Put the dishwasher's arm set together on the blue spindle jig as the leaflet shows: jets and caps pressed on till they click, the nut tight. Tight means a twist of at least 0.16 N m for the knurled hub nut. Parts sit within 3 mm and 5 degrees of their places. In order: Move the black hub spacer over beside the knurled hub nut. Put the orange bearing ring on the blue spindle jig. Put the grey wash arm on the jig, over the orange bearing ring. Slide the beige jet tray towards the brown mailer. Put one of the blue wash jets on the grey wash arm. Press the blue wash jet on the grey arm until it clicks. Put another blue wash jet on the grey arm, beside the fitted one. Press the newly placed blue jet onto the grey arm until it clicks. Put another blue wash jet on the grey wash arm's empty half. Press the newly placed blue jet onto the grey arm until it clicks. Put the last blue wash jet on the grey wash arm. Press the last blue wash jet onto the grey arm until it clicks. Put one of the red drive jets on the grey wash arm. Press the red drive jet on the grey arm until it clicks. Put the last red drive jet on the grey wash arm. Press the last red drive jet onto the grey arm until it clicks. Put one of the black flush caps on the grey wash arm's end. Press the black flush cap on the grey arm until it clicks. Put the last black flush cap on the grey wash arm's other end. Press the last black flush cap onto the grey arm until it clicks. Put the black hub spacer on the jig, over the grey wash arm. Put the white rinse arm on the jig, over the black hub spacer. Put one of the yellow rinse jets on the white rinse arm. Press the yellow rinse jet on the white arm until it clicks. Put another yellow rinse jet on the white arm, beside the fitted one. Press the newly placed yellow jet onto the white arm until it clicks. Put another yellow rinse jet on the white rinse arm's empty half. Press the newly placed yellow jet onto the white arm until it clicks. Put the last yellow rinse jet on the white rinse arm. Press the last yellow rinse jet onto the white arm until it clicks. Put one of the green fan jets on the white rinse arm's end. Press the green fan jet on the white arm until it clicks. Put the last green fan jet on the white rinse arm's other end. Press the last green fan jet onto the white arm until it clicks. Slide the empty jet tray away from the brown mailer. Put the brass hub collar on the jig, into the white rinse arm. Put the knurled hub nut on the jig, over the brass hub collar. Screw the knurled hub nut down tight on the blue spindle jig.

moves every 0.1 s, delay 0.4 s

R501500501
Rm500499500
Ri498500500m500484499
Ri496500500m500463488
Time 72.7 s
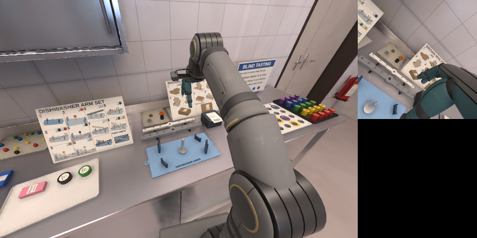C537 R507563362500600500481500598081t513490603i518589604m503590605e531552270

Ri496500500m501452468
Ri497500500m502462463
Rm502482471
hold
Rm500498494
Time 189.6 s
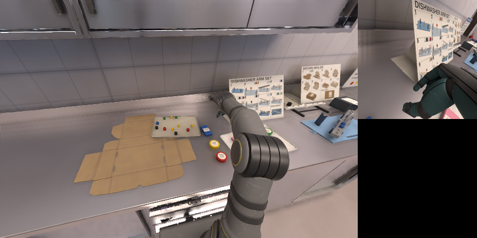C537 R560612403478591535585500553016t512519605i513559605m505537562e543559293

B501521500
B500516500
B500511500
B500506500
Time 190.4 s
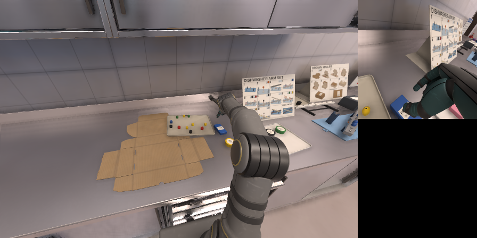C537 R560612403478591535585500553016t512519605i513559605m505537562e541559293

R498500501
R488503503500498500500
R474507507499496499500
R458513511499492499500
R446516515498489498500
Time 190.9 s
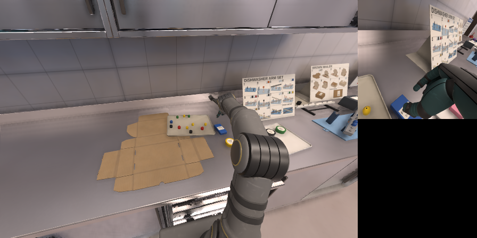C537 R560612403478591535585500553016t512519605i513559605m505537562e540559293

R439518517498487498500
R437518517498486497500
R436518517498485497500
R436518517498484497500
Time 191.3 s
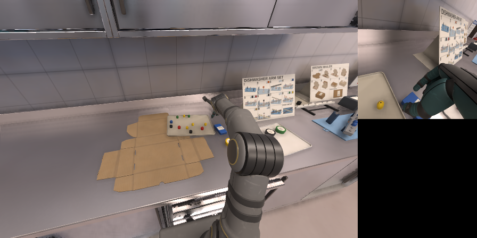C537 R550615405477591533581500558016t512519605i513559605m505537562e539559294

R436518517497484498500
R436518517497484498500
R436518517498485498500
R437518516498486498500
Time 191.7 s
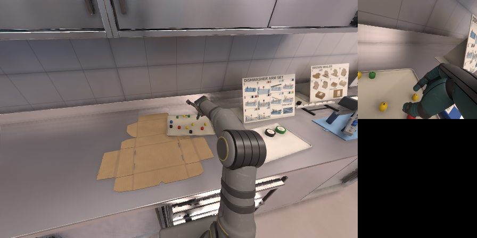C537 R526622411475593526569499572016t512519605i513559605m505537562e534564302

R445516514499489498500
R456513512499492499500
R472508508
hold
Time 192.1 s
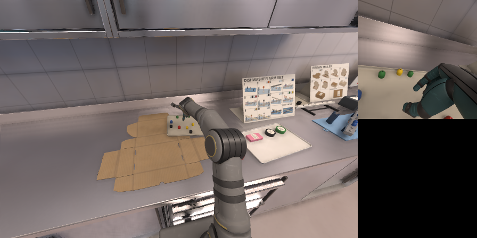C537 R507627416473595519557500582016t512519605i513559605m505537562e530569309

R496501501
hold
hold
hold
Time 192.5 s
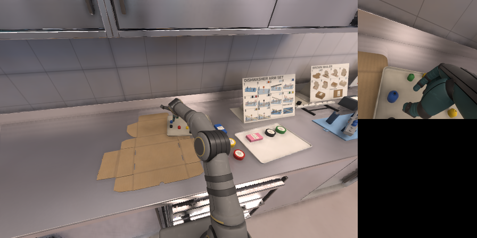C537 R493631420473595515549500587016t512519605i513559605m505537562e524577316

hold
R501499500
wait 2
R496503503
R490507506500499500500
R486513508
R486517509
R491518506
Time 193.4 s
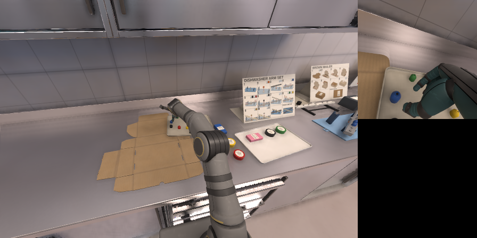C537 R493631420473595515549500587016t512519605i513559605m505537562e523578316

R496517504t500504500i500497500
R499511501t500506500i500494500
R500506500t500506500e503502502
Rt500502500i500498500
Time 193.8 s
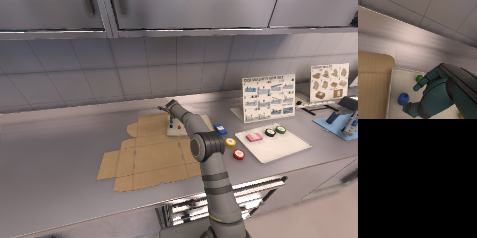C537 R489635422473595514548500588016t512519605i513559605m505537562e521582319

Rt501506498i501494498m500500499
Rt501510497i502490497m500500497
Rt501513496i502488496
Rt500510497i501491497m500500497
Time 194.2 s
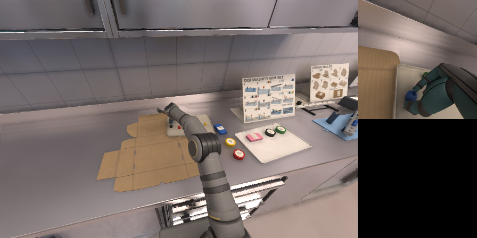C537 R488640423473595515548500588010t513524605i513555606m505537562e521584320

Rt500506499i500495499m500500497
R501497500t500504499i500496499
R501493500m500500497
R505483499
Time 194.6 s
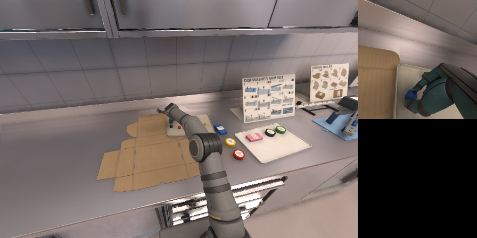C537 R488640423473595515548500588007t513526604i513553605m506537560e521584320

R513470496
R524460492
R534454488
R541452486
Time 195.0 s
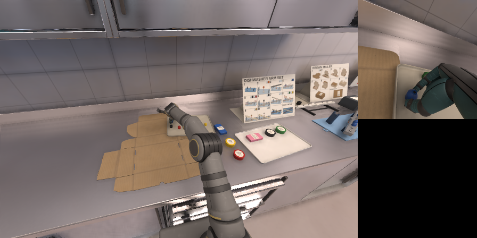C537 R488639423473595515548500588007t513526604i513553605m506537556e521584320

R544452485t500506499i501495499
R545452484t500505499
R545452484
R545451484
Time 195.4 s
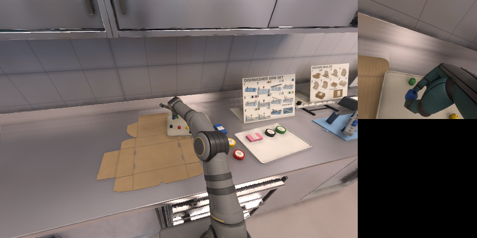C537 R496626420473595515548500588007t513525604i513553605m506537556e527575315

R546452485
R545452485
R546452485
R542456485
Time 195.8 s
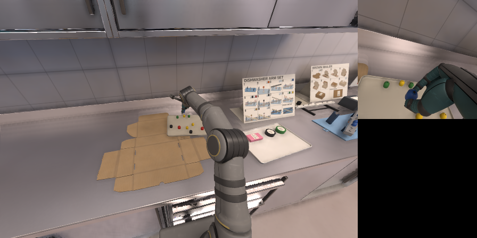C537 R509611416473595515548500588007t513526604i513553605m506537556e532569309

R536462487
R526473491
R514484495
hold
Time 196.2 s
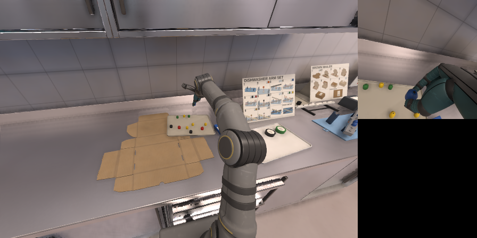C537 R526593410473595515548500588007t513526604i513553605m506537556e539564302

R502498500
hold
hold
hold
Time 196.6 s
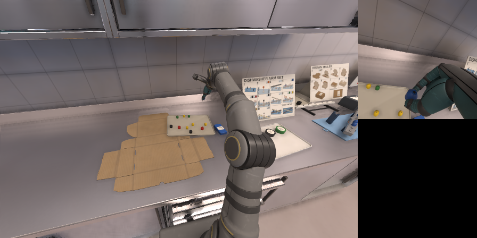C537 R534585407473595515548500588007t513526604i513553605m506537556e540563301

hold
hold
R499501501
hold
hold
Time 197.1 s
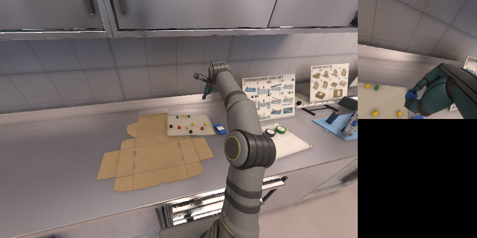C537 R534584407473595515548500588007t513526604i513553605m506537556e540563301

R500500500
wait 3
B500498500
B499493500
B498487500
B498482500
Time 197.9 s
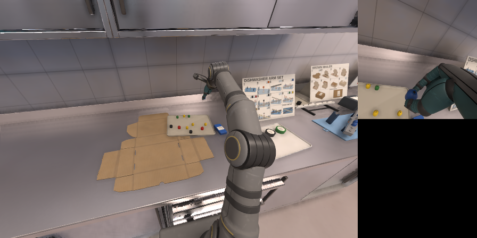C537 R534585407473595515548500588007t513526604i513553605m506537556e540563301

B498477500
B497472501
B496467501
B496462501
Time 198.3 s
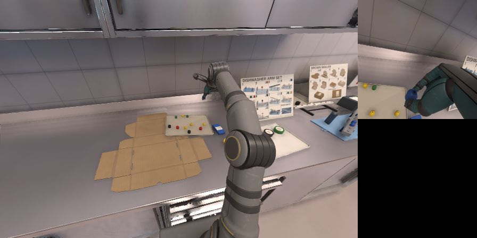C537 R534585407473595515548500588007t513526604i513553605m506537556e540563301

B495457500
B495453500
B494450501
B494446501
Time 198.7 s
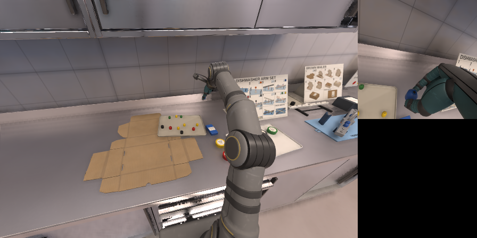C537 R534585407473595515548500588007t513526604i513553605m506537556e538563301

B493442501
B493438501
B493436501
B493433501
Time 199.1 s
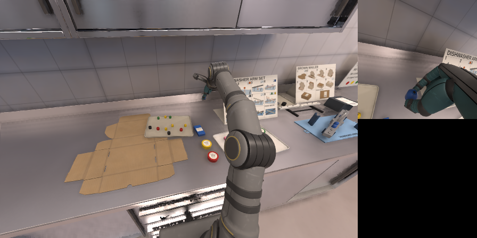C537 R534585407473595515548500588007t513526604i513553605m506537556e541563301

B492431501
B492429501
B492428501
B492427501
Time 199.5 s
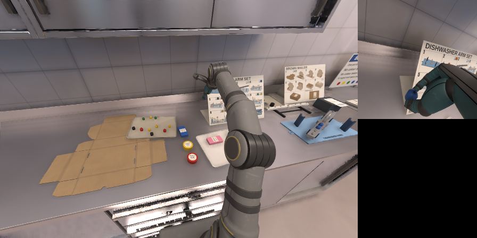C537 R534585407473595515548500588007t513526604i513553605m506537556e537563300

B491426501
B491425501
B492425501
B492426501
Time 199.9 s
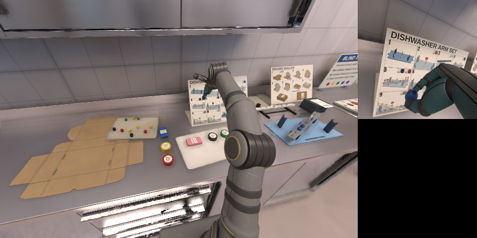C537 R534585407473595515548500588007t513526604i513553605m506537556e540563301

B492427501
B492428501
B492429501
B492431501
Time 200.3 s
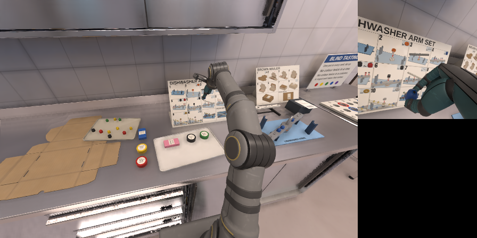C537 R534585407473595515548500588007t513526604i513553605m506537556e540563301

B493434501
B493436501
B493439501
B493442501
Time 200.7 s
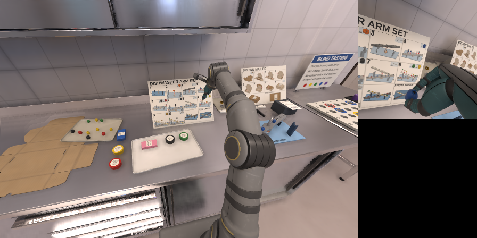C537 R534585407473595515548500588007t513526604i513553605m506537556e540563301

B494446501
B495450501
B495454501
B495458501
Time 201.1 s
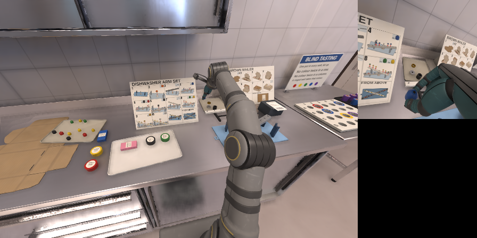C537 R534585407473595515548500588007t513526604i513553605m506537556e537563301

B496462500
B496467500
B497472501
B497478501
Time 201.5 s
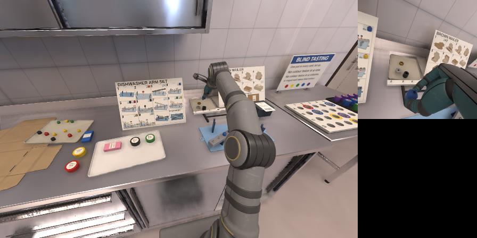C537 R534585407473595515548500588007t513526604i513553605m506537556e540563301

B498483500
Rt501504499 B499488500
B499493500
hold
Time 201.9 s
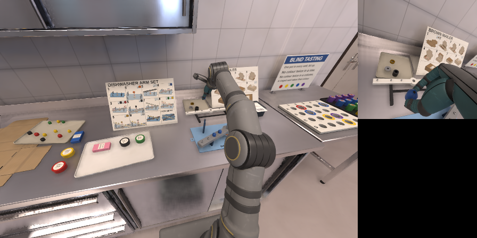C537 R534585407473595515548500588007t513526604i513553605m506537556e539563301

hold
hold
hold
hold
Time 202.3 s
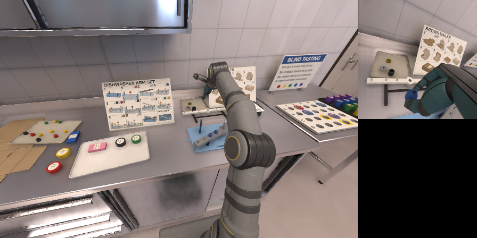C537 R534585407473595515548500588007t514525604i513553605m506537556e540563301

R511506500500501500500
R522514500500502500500
R537523500500503500500
R547529500500504500500
R553533500500506500500
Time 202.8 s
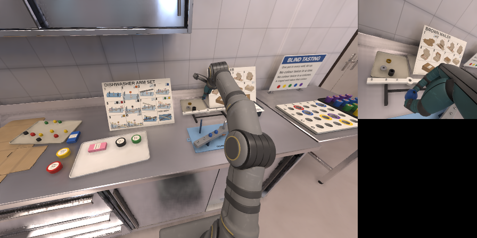C537 R534585407473595515548500588007t514525604i513553605m506537556e540563301

R555534500500507500500
R556534499500507500500
R556534499500507500500
R556534499500507500500
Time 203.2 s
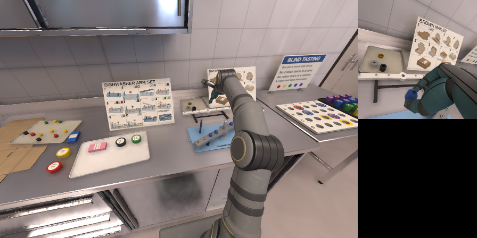C537 R546592407473595516551500586007t514525604i513553605m506537555e543563299

R555535500500507500500
R555535500500507500500
R554534500500507500500
R548529499
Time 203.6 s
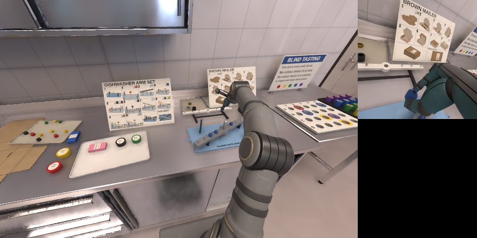C537 R568605407475595518559500581007t514525604i513553605m506537555e550564299

R538524500500504499500
R525515499
hold
hold
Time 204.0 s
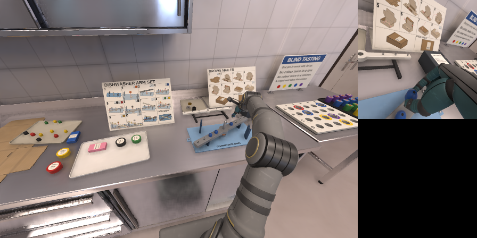C537 R583616407476595520564501577007t514525604i513553605m506537555e555568301

hold
hold
R496503504501500500500
R493507506502500499500
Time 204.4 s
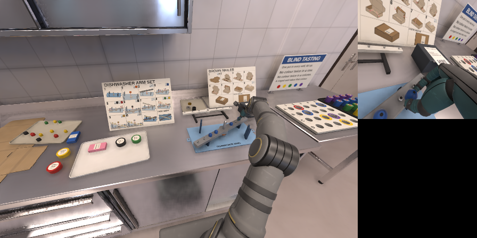C537 R592621406477595520566500575007t514525604i513553605m506537555e559571303

R492511507
R494512506
R496512504501500499500
R498511502
R499508501
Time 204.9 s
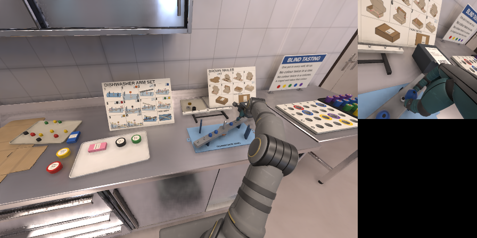C537 R590622408478595521566499575007t514525604i513553605m506537555e558571303

hold
hold
hold
hold
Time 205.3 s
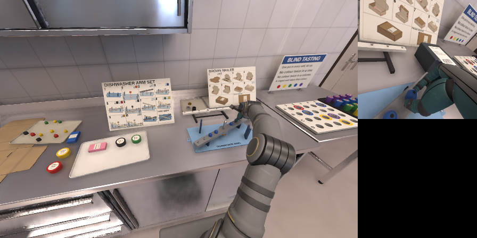C537 R589626409479595522566497575007t514525604i513553605m506537555e558572304

Rt500502499i500497499
Rt501500500i500499500
Rt500499500i500501500
R500498500t500498500i500502500
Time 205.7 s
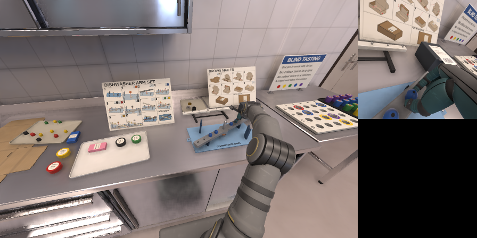C537 R589627409479595522566497575007t514525604i513553605m506537555e558572304

R499491501499500501500t500498500i500503500
R499484501498500502500t500497500i500503500
R499485501t500497500i500503500m500500501
Rt499503500i500497500m500499507
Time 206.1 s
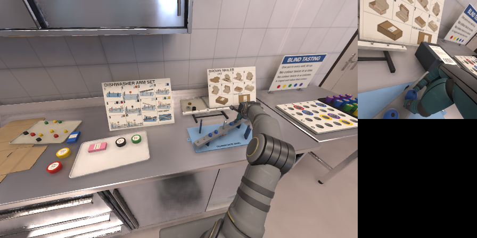C537 R589627409479595522566497575010t514524604i513554605m506537555e558572304

R500496500t499505500i500495500
hold
Rt500505500i500495500
Rt500504500i500495500
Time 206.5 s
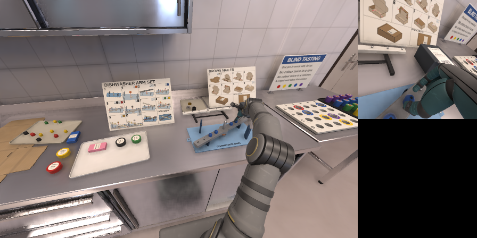C537 R589623409477595521566500575014t514521604i513557605m506537556e558572304

Rt500504500i501495500
Rt500504500
R500502500t500503499i501496499
R500504500t500507498i501492498m500500498
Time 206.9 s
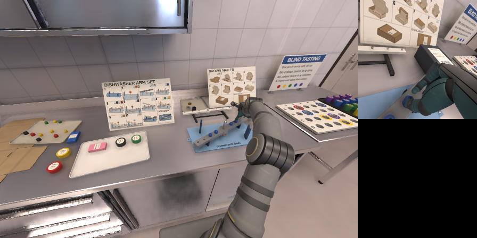C537 R589622409477595521566500575005t513527604i513552605m506536562e558572304

R500506500t500501500i500499500m499500500
R500508500t500503499i500497499m500500499e504502500
R500510500t500504499i500497498m500500498
R500512500t499499501i499503501m500500501
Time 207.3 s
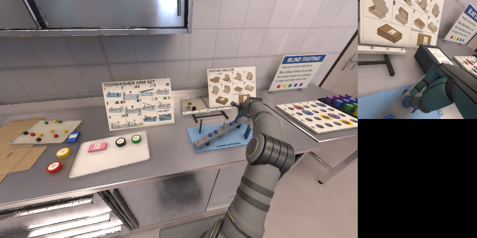C537 R589623409477595521566500575000t513531604i514546605m506536562e558572304

Rt500500501i500499500m500500501
Rt500504499i501495499m500501500
Rm500500498
Rm500500497
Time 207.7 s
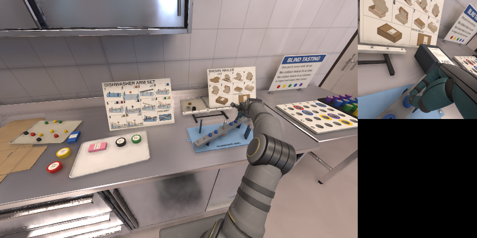C537 R589623409477595522566499575000t513533604i514545604m505536561e559572305

R499511501m500500497
Rt499502499i500497499
R499507501t499500499i500499499m500500498
R499499501t499500500
R498491500
R494482499t500504499i501495499
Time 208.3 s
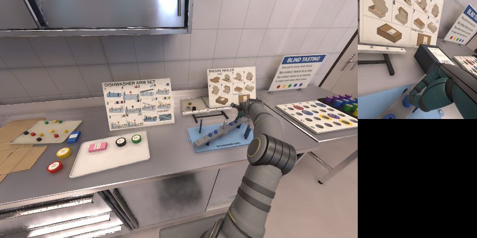C537 R589624410477595522566499575000t514534604i514545605m505537559e559573305

R486474497t500502499i500497499m500500501
R475470495t500496500i499505500m500500502
R465469493t499488501i498513501m500500504
R460468492t500486501i499515501m500500504
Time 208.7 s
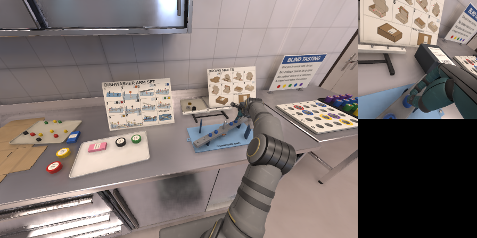C537 R589622409477595521566500575000t513533604i514544604m505536557e559573304

R462470492t500489501
R467475494
R477483495m500500501
R487490498
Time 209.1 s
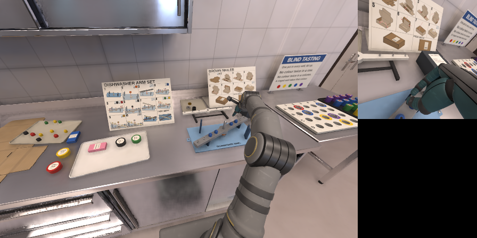C537 R580613407477595521566500575003t513528604i513551605m505536560e554568302

hold
hold
hold
hold
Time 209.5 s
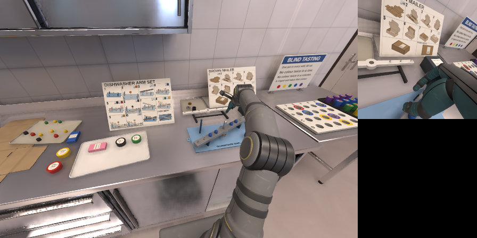C537 R570605405477595521566500575016t513520605i513559605m505536562e549563298

B500501500
B500505500
R500500500 B501510500
B501516500
B501521500
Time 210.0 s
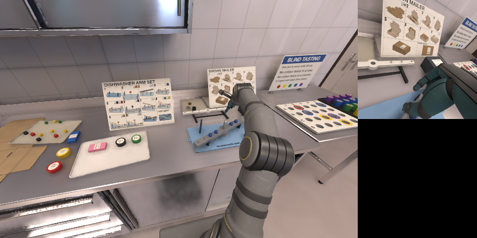C537 R569604405477595521566500575016t513519605i513559605m505536562e548563298

B502526500
B503531500
B503536500
B503541500
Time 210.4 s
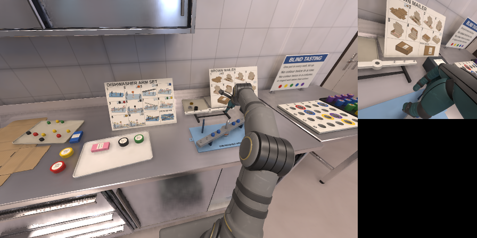C537 R569604405477595521566500575016t513519605i513559605m505536562e548563298

B503546501
B503550501
B503554500
B504557500
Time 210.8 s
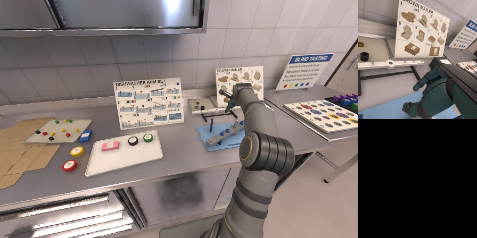C537 R569604405477595521566500575016t513519605i513559605m505536562e548563298

B505561500
B505564500
B504566500
B504568500
